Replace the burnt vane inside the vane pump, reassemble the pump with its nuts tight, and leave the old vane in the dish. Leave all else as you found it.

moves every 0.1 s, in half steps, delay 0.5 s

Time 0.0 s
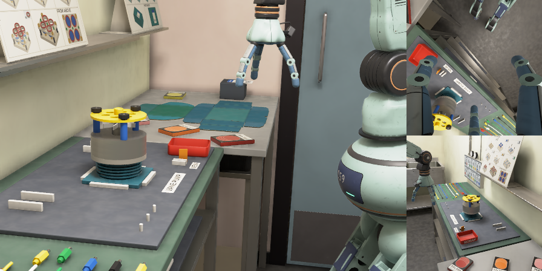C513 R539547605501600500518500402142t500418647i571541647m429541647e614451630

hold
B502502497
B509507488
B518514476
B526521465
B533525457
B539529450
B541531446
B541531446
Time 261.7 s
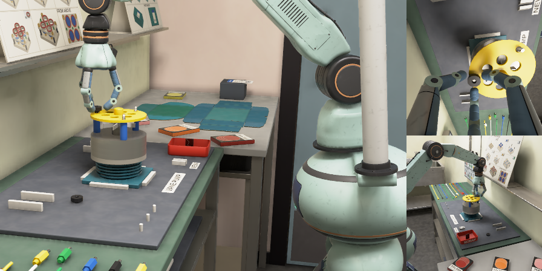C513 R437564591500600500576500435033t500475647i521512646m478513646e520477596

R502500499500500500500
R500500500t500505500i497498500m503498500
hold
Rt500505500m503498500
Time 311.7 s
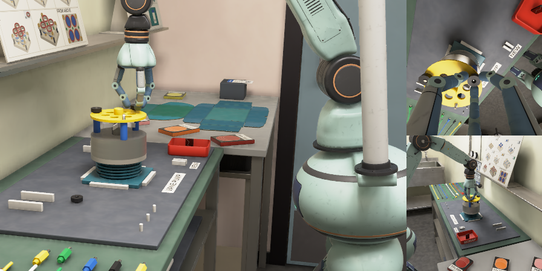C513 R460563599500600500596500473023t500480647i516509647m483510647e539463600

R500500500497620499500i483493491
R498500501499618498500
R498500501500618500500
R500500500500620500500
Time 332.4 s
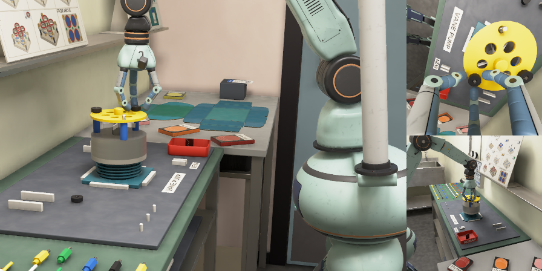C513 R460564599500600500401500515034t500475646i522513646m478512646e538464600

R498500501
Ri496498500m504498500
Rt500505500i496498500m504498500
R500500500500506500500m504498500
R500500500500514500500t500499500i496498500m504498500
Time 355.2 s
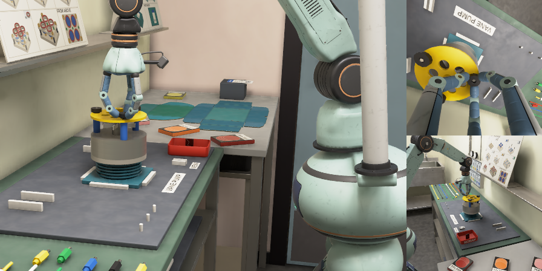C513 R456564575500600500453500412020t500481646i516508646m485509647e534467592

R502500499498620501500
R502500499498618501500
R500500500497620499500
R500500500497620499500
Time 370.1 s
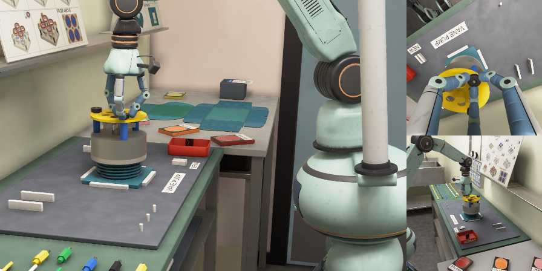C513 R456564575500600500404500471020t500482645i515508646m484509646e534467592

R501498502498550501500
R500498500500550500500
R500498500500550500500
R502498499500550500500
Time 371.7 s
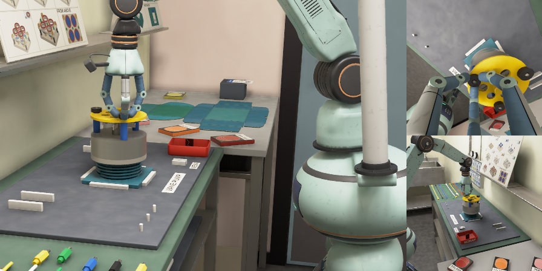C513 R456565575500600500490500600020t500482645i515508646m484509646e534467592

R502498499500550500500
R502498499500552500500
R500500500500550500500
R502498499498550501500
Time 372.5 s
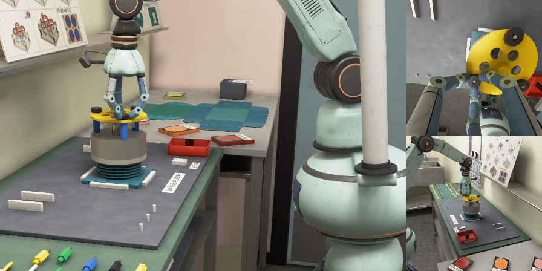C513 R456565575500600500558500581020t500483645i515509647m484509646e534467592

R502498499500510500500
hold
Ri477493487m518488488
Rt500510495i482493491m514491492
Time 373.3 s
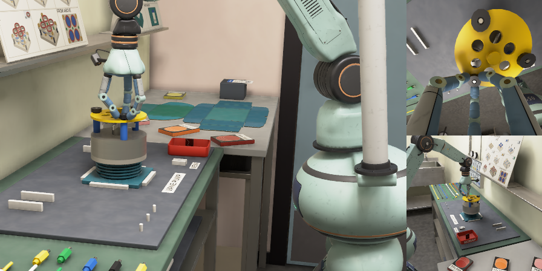C513 R456565575500600500591500542020t500482645i516508647m485510646e534467592

R500500500500490500500m497502500
R500500500500478500500i503502500m497501500
R500500500500444500500t500499500
R500500500500408500500t500498500i501501499m498500500
R501500502500390500500
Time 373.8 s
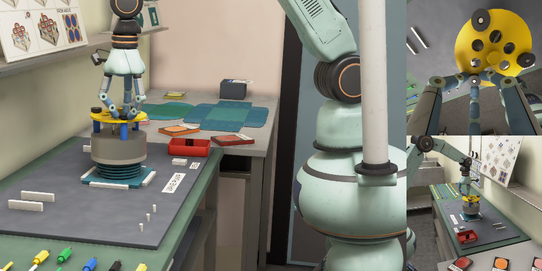C513 R456564575500600500590500543025t500480646i519509647m483511646e534467592

R501500502502388499500i500501500
R500500500502388499500
R499500498500388500500
R500500500500390500500
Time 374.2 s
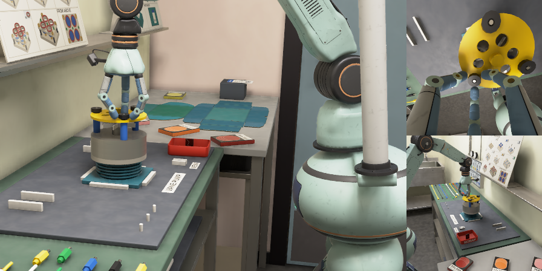C513 R456564575500600500579500562031t500477646i522511647m480512646e534467592

R500500500503388501500
R500500500503386501500
R500500500500388500500
R498500501499388498500
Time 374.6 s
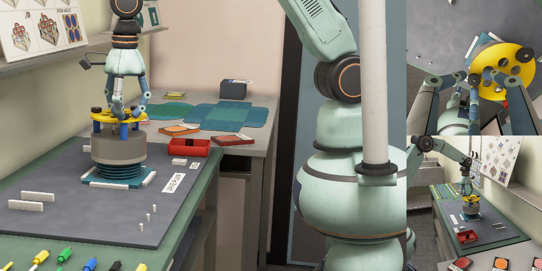C513 R456564575500600500497500600034t500475646i522512647m479513646e534467592

R498500501502388499500
R500500500503388501500
R502500499500396500500
R500500500500436500500
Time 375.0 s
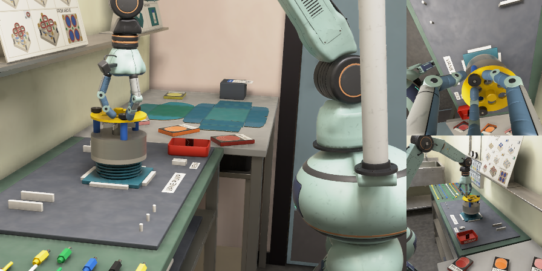C513 R456564575499600500430499571034t500475646i522512647m479513646e534466592

R500500500500476500500
R500500500
hold
Rt500504501i495497500m504498501
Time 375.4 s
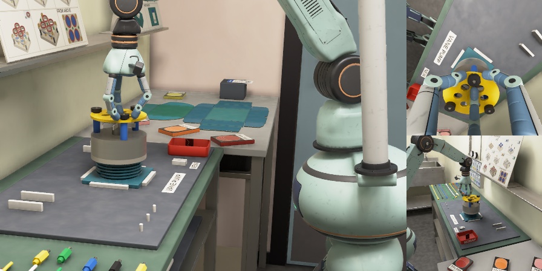C513 R456564575499600500400499495034t500475646i522512647m479513646e534467592

hold
Rt500504500i495497500m504497500
Rt500506500i495497500m505496500
R500500500500502500500t500506500i495497500m505496500
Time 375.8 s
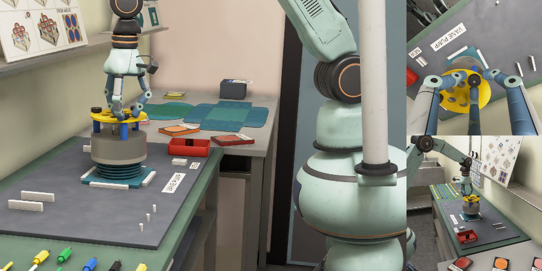C513 R456564575500600500406500466034t500475646i522512647m479513646e534467592

R500500500500506500500t500501500i498499499m502499499
R500500500500512500500t500506497i491495495m509495495
R497502499500528500500t500512493i483491490m516491490
R500500500500544500500t500516491i478488487m521487487
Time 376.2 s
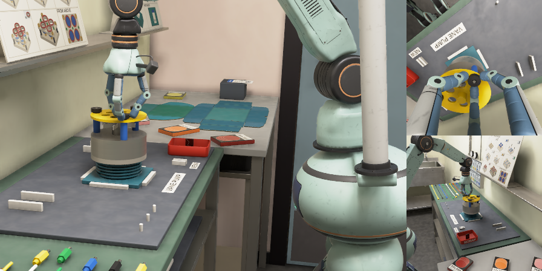C513 R456564575500600500406500466025t500479647i518510647m482510647e534467592

R500498500500550500500m519487488
R500498500500550500500i479491488
R500498500500550500500m516485488
R499498498500550500500i478493488m516484488
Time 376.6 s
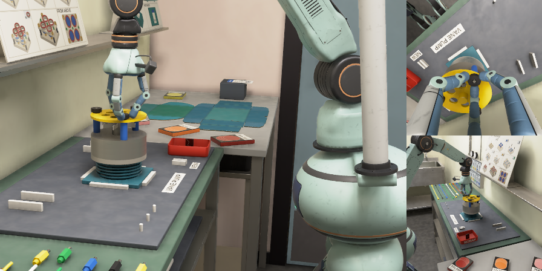C513 R456564575500600500404500473021t500481647i516509647m484510647e534467592

R499498498498552501500
R500498500498552501500i477494488m515483488
R500498500500550500500
R499498498500550500500
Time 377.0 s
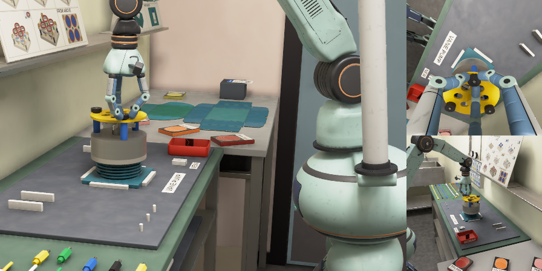C513 R456565575500600500401500510020t500482646i517506646m487511646e534467592

R499498498500550500500i476496488m514482489
R499498498500550500500
R499498498498538501500i476498488m513480488
R500498500498526501500m512479488
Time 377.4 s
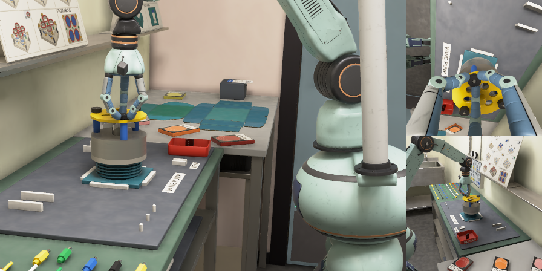C513 R456565575500600500414500551019t500482646i517506646m487511646e534467592

R500498500500520500500i476499488m512477488
R500500500500498500500
Ri475500488m511476488
hold
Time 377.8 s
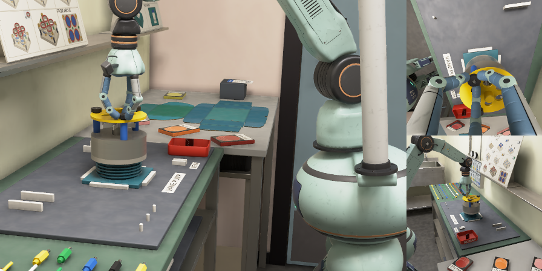C513 R456565575500600500436500576019t500482646i517505646m488513646e534467592

hold
Ri475501489m512476488
hold
R502498499500514500500
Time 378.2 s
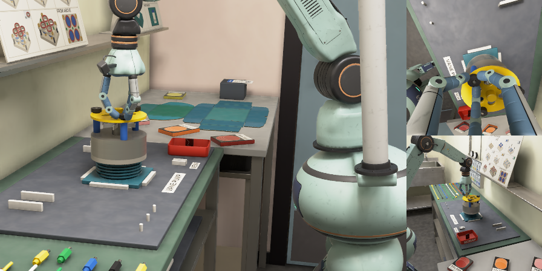C513 R456565575500600500438500578019t500482646i516505646m487512646e534467592

R502498499500528500500
R502498499500534500500t501515492i474502488
R502498499500534500500
R502498499500524500500
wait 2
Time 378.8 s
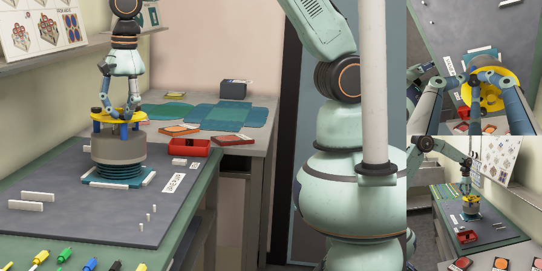C513 R456565575500600500440500580019t500482646i516506646m487512646e534467592

Rt501513494i478497490m514482489
Rt500505498i491499497m506492497
Rt500499500i500501500m499500500
R500496500t500497500i502502500m496500500
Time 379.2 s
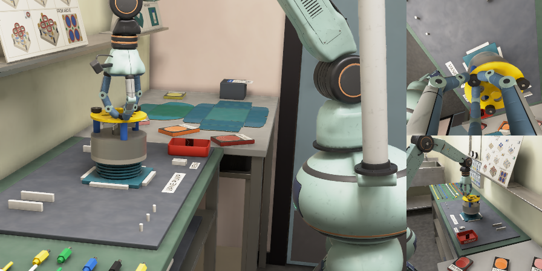C513 R456565575500600500458500591019t500482646i516506646m486512646e534467592

R500486500t500495500i503504500m494501500
R500472500t500485500i512511500m484505500
R502454499t500483501i515513500m481507500
R504442501500498500500i512510500m486505500
R513440508500488500500
R528446516500474500500t500498500m498500500
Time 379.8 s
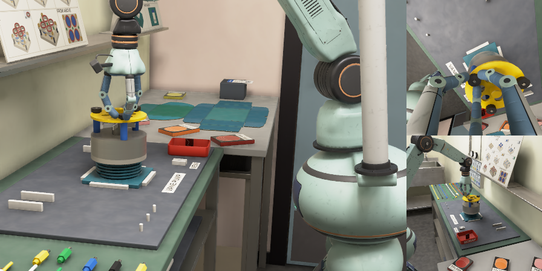C513 R456564575500600500459500591024t500480646i519506647m485514647e534466592

R550456526500456500500
R567464533500442500500
R578476540501438497500
R584482544501436497500
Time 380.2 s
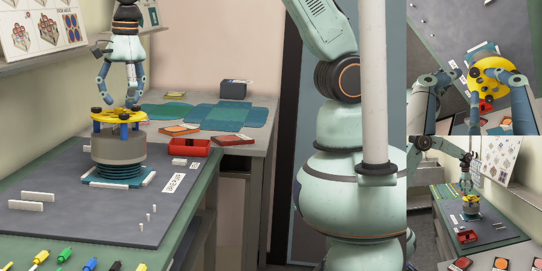C513 R457555575500600500459500591056t500464647i531517647m469519647e537464592

R584486544502436499500
R586488544502436499500
R576492538501438497500
R563492532501438497500
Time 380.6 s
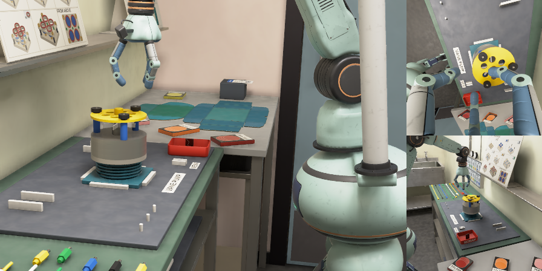C513 R466545580499600499433500574060t500462647i533519647m467519647e549458596

R545494521501450497500
R530498513502464499500
R513500506502482499500
hold
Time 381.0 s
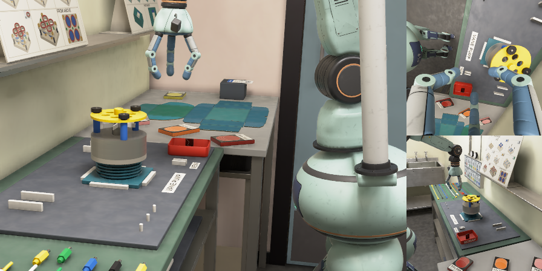C513 R485542590499600500406499535060t500462647i533519647m467519647e567452600

R498500501499500498500
hold
R500500500500500500500
hold
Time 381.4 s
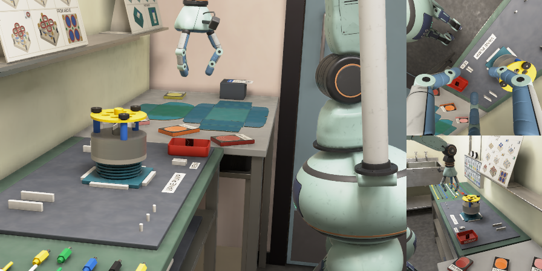C513 R496541595499600500400499497060t500462647i533519647m467519647e578450601

hold
hold
hold
hold
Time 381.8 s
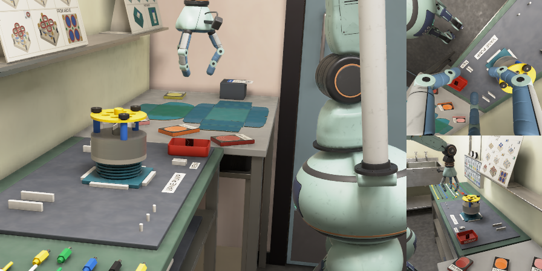C513 R496541595500600500400500495060t500462647i533519647m467519647e578450601

hold
hold
hold
hold
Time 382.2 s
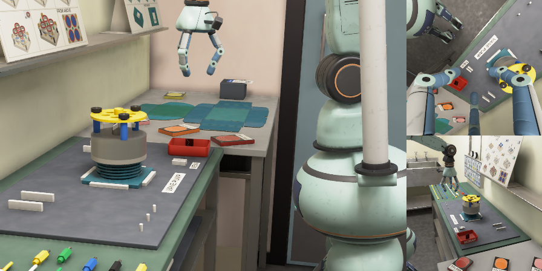C513 R496541595500600500400500495060t500462647i533519647m467519647e578450601

hold
hold
hold
hold
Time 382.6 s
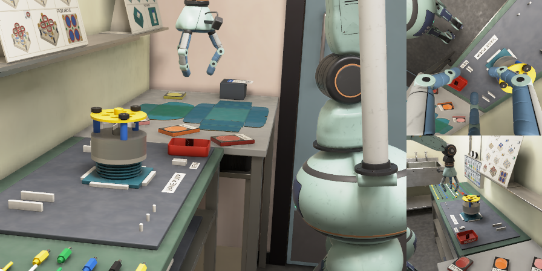C513 R496541595500600500400500495060t500462647i533519647m467519647e578450601

done
